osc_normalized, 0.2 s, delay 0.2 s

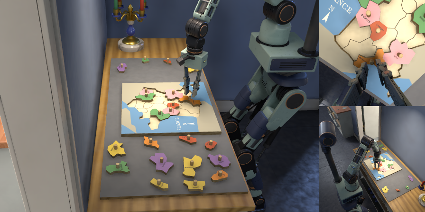R 432 202 875, 0 0 -100, 81 -58 0, 25. Base. Camera 692 1477 1650, -8 -83 -55, -100 8 3

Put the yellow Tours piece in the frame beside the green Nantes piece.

[-0.052, -0.238, 0.015, 0.010, 0.005, -0.014, 0.64, 0.000, 0.000, 0.000]
